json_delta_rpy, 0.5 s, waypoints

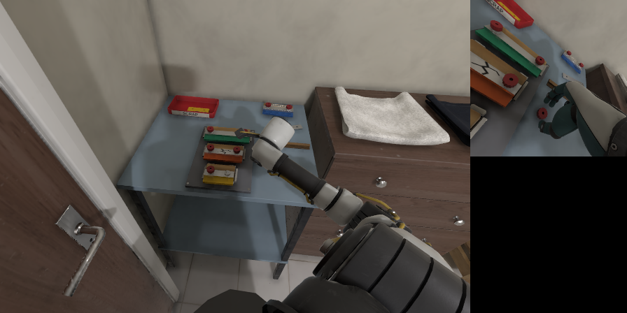R 432 -507 34, 0 0 -100, 70 -72 0, 37, tips 15 21 124, 24 73 125, 6 73 125, -10 40 66, -21 39 59. Base. Head -39 44. Camera 68 -58 611, 53 -45 -72, -63 -77 2

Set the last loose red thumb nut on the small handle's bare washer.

{"arm": {"position": {"x": 0.2, "y": -0.6, "z": -18.4}, "rotation": {"roll": -0.1, "pitch": 0.0, "yaw": 0.0}, "grip": 0.24, "thumb": {"thumb_x": 0.0, "thumb_y": 9.0, "thumb_z": 0.0}, "index": {"index_x": -0.5, "index_y": -7.1, "index_z": -0.4}, "middle": {"middle_x": 0.0, "middle_y": -6.6, "middle_z": -0.3}, "ring": {"ring_x": 0.0, "ring_y": 0.1, "ring_z": -0.1}, "little": {"little_x": 0.2, "little_y": -0.2, "little_z": -0.2}}, "base": {"forward": 0.0, "left": 0.1, "turn_left": 0.0}, "head": {"pan": 0.1, "tilt": 0.0}}
